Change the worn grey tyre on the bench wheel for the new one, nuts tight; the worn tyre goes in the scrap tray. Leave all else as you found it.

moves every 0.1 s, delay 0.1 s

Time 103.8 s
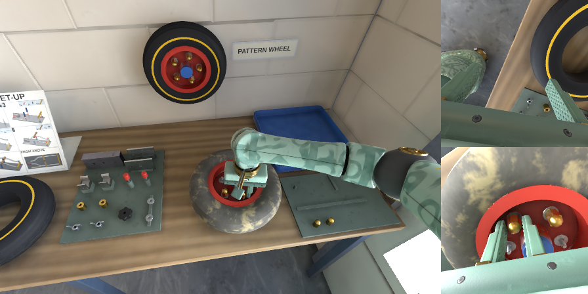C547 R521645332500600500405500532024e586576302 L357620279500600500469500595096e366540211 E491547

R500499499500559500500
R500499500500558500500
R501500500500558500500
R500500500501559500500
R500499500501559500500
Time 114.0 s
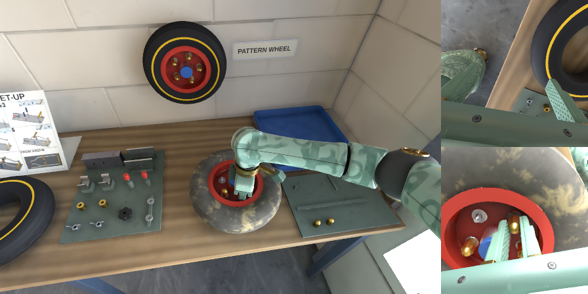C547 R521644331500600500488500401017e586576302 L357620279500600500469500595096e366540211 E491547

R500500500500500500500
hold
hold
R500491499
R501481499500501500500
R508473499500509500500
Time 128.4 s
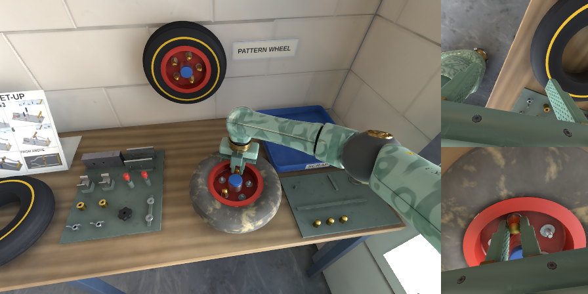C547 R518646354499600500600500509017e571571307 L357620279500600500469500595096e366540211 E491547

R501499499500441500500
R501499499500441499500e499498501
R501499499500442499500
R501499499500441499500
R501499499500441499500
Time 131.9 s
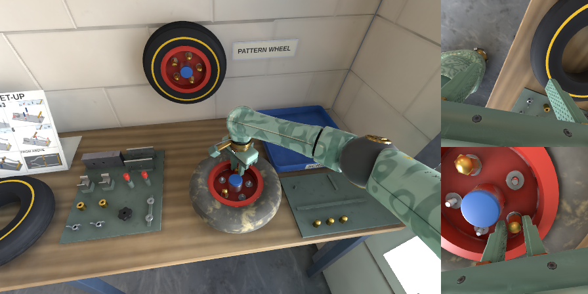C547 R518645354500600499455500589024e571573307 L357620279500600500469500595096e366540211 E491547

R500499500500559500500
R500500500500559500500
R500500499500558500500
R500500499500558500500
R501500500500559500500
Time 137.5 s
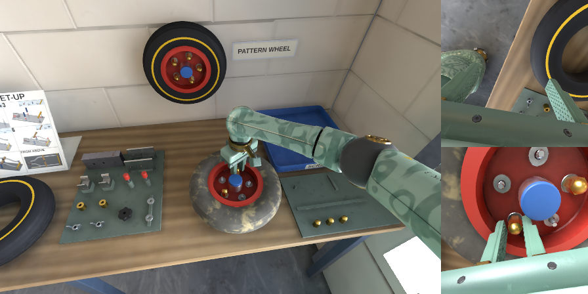C547 R518645354500600500411500455024e570573307 L357620279500600500469500595096e366540211 E491547

R500500500501558500500
R500500499500559500500
R500499499500559500500
R500499500500558500500e501496502
R500500500500558500500
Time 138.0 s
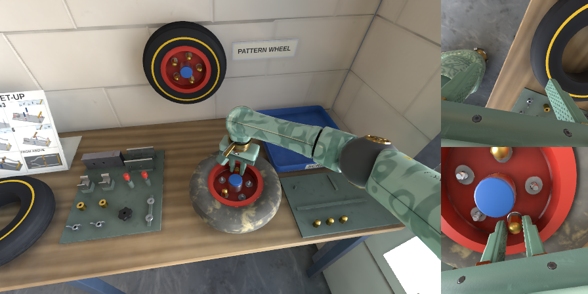C547 R518645354500600500428500569024e571573307 L357620279500600500469500595096e366540211 E491547

R501500500500559500500
R500499499500559500500
R500499499500559500500
R500500500501558500500
R500500500501559500500
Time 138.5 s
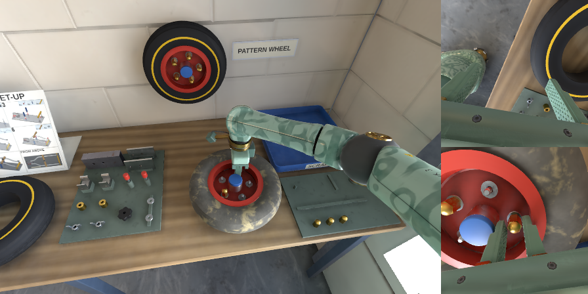C547 R518645354500600500520500598024e571572307 L357620279500600500469500595096e366540211 E491547

R500500500500559501500e501496501
R500499500500558501500
R501499500500558500500
R500500499500559500500
R500499499500559500500
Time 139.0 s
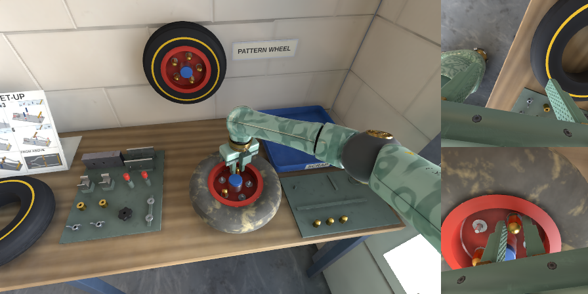C547 R518645354500600500597500525024e571571308 L357620279500600500469500595096e366540211 E491547

R500499500500558501500
R500500500500558501500
R500500499500557500500e501496502
R500499499500553500500
R501499500500539500500
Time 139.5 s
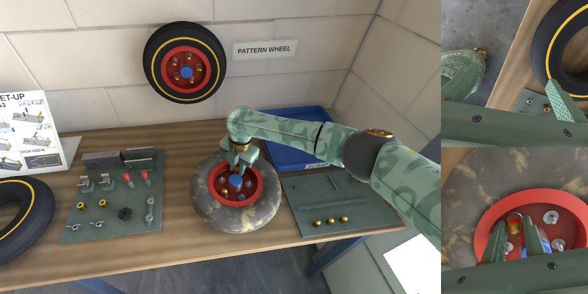C547 R518645354500600500566500425024e571570308 L357620279500600500469500595096e366540211 E491547

R500499500500518500500
R500500500500504500489
hold
hold
hold
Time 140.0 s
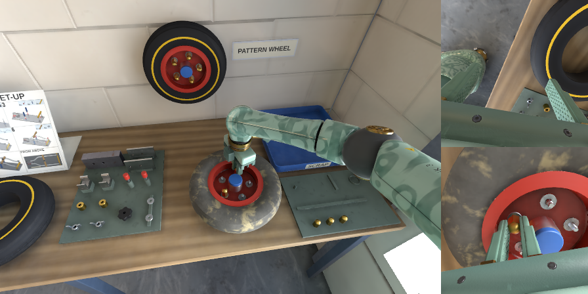C547 R518645354500600500545500411017e571569309 L357620279500600500469500595096e366540211 E491547

R500500500500489500495
R500500500500469500500
R500499500500453500500
R500499500500445500500
R500499499500442500500
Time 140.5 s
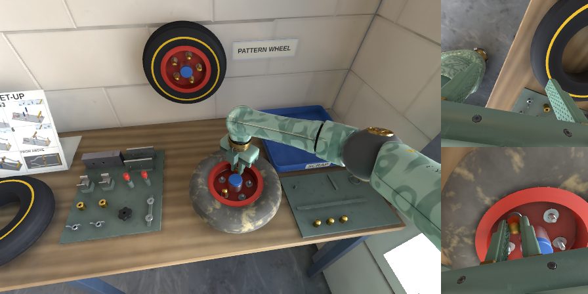C547 R518645354500600500589500455017e571570308 L357620279500600500469500595096e366540211 E491547

R501499499500442500500
R501499499500441500500
R501500499500441500500e499499500
R501500499500441500500
R501500499500441499500
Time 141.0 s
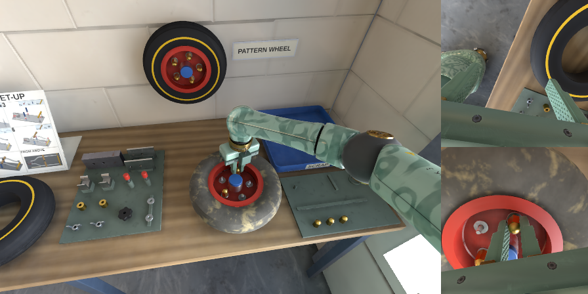C547 R518645354499600500572501569017e571571308 L357620279500600500469500595096e366540211 E491547

R501500499500442499500
R501500499500442499500
R501500500500441499500
R501500500500441499500
R501500500500441499500
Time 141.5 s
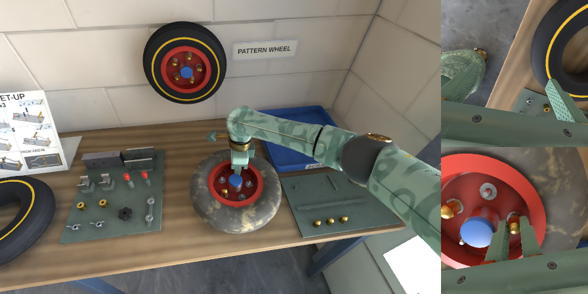C547 R518645354500600500480500598017e571573307 L357620279500600500469500595096e366540211 E491547

R501500500500441499500
R501500500500442500500
R501500500500442500500e501498501
R501500500500441499500
R501500500500441499500
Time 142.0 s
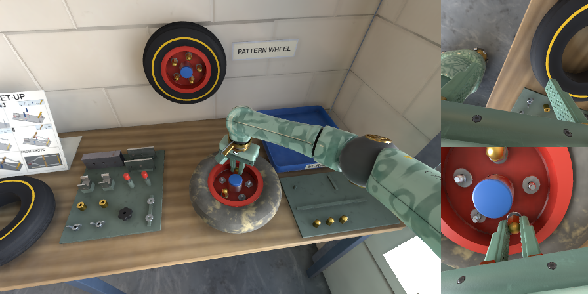C547 R518645354500600500403500525017e571573307 L357620279500600500469500595096e366540211 E491547

R501500500500441500500
R501499500500442500500
R501499500500444500500
R501500500500447500500
R501500500500461499500
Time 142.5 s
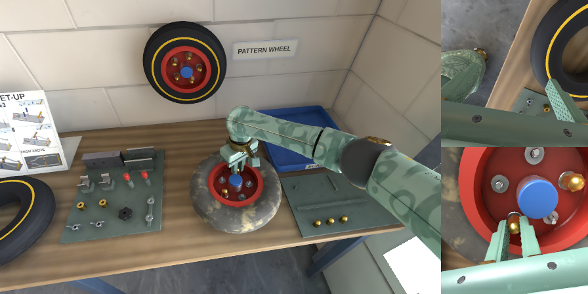C547 R518645354500600500438500422017e571574306 L357620279500600500469500595096e366540211 E491547

R501500500500482499500
R501500500500495500500
hold
hold
R501500500500501500510
R501500500500501500507
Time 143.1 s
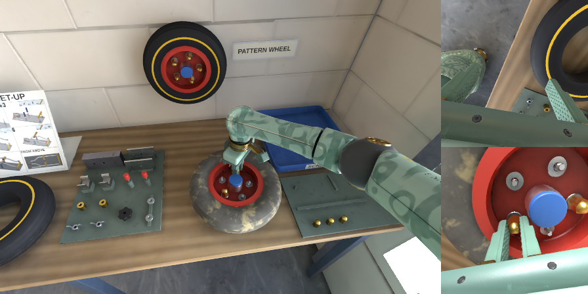C547 R518645354500600500446500416017e571574306 L357620279500600500469500595096e366540211 E491547

hold
hold
R500499499500511500500
R500499500500531500500
R500499500500547500500
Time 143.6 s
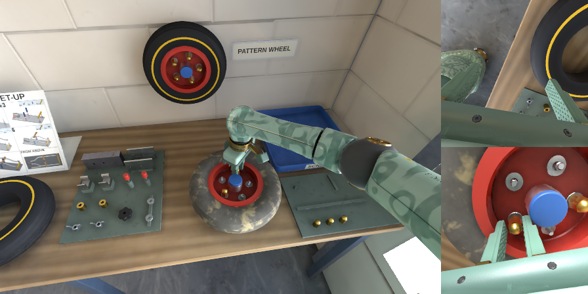C547 R518645354500600500428500430023e571574306 L357620279500600500469500595096e366540211 E491547

R500500500500555500500e500496502
R500500499501558500500
R500499499501559500500
R500499500500558500500
R500499500500558500500
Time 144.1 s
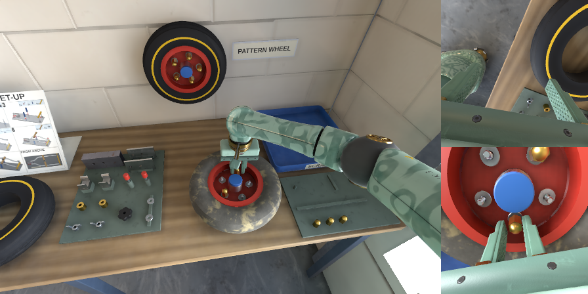C547 R518645354500600500402500520024e571573307 L357620279500600500469500595096e366540211 E491547

R499500500500559500500
R500500500500559501500
R500499499500559501500e502496502
R501499499500559500500
R500500500500558500500
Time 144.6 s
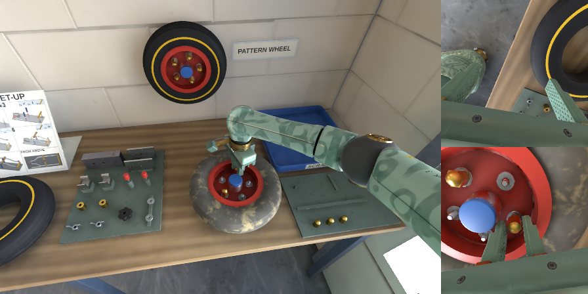C547 R518645354500600500476500597024e571572307 L357620279500600500469500595096e366540211 E491547

R500500500500558500500
R500500500500559500500
R500499499500559500500
R500499499500559500500
R500500500500558500500
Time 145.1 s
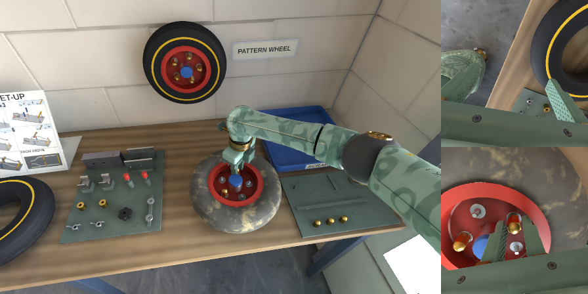C547 R518645354500600500584500555024e571572307 L357620279500600500469500595096e366540211 E491547

R500500500500558500500e501496501
R500499500500559500500
R501499500501559501500
R500500499501558501500
R500500499500556500500
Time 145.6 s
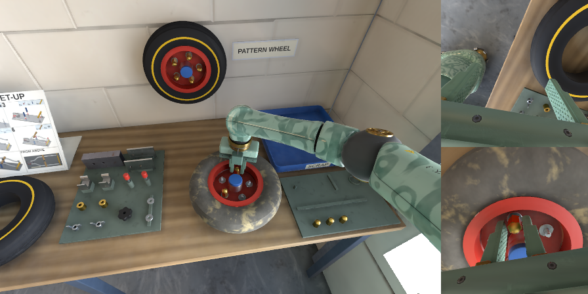C547 R518645354500600501586501449024e572570308 L357620279500600500469500595096e366540211 E491547

R500499500500553500500
R500499500500539500500
R501500500500518500500
R501500500500504500489
hold
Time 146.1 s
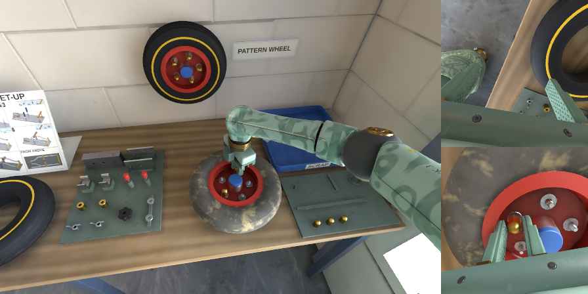C547 R518645354500600500545500411018e571570308 L357620279500600500469500595096e366540211 E491547

hold
hold
R500499499500491500500
R500499499500474500495e501498501
R500499499500458500500
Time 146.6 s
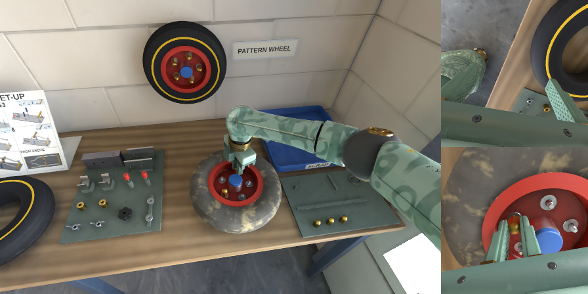C547 R518645354500600500561500420017e571570308 L357620279500600500469500595096e366540211 E491547

R500499499500448500500
R500499499500443500500
R500499499500442500500
R500499499499442500500
R501499499499441499500
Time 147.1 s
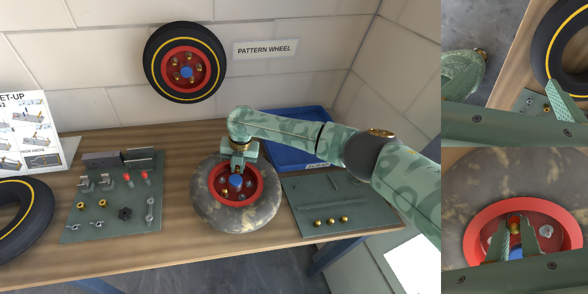C547 R518645354499600500600501503017e571571308 L357620279500600500469500595096e366540211 E491547

R501499499500441499500
R501498499500441500500e500499501
R501498499500441499500
R501498499500441499500
R502498499500441499500
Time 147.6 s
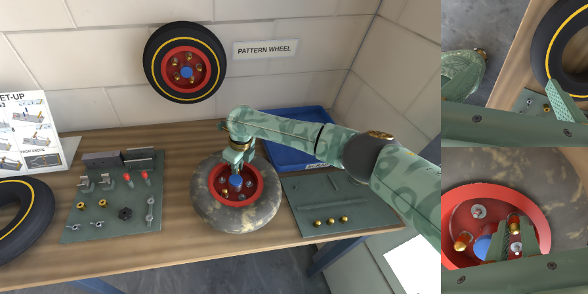C547 R518645354499600500531500595017e571572307 L357620279500600500469500595096e366540211 E491547

R502498499500441499500
R502498500500442499500
R502498500500442499500
R502498500500441499500
R502498500500441499500
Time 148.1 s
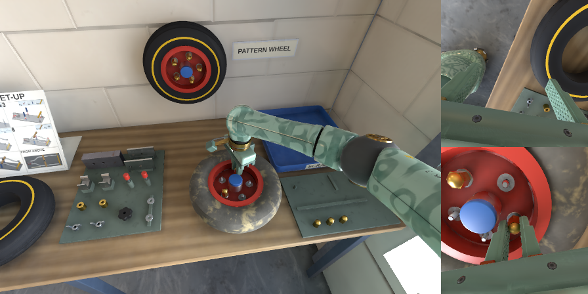C547 R518645354500600499436500577017e571573307 L357620279500600500469500595096e366540211 E491547

R502498500500442499500e501497501
R502497500500442500500
R501497501500445500500
R501497501500452499500
R501497501501467500500
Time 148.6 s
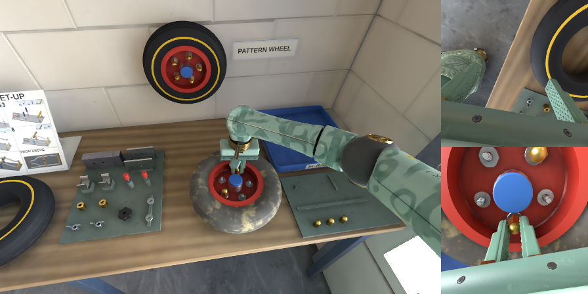C547 R518644354500600499404500472017e571573307 L357620279500600500469500595096e366540211 E491547

R501498500501485500500
hold
hold
R501499500500501500504
R500494500
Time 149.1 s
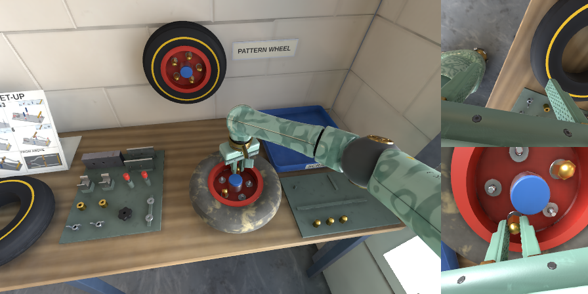C547 R518644354500600500409500460017e571573307 L357620279500600500469500595096e366540211 E491547

R500485500500500500500
R505477498500503500500
R514470495500510500500
R530475490499521500500
R549489484499535500500
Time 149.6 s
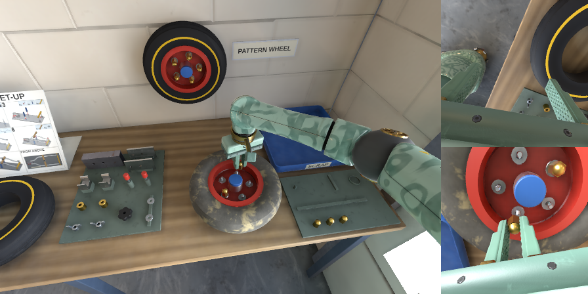C547 R522633352500600501405500470016e582568307 L357620279500600500469500595096e367540211 E491547

R561500479499544500500
R565503477499547500500
R565503477500547500500
R565503477500547500500
R565503477499547500500
